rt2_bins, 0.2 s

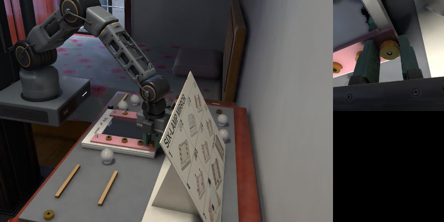R 557 -182 55, 0 0 -100, 97 -25 0, 29. Base. Camera 716 -966 599, -13 87 -47, 98 18 6

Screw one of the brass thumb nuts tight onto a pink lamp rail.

0 128 128 128 128 128 128 151 128 128 128
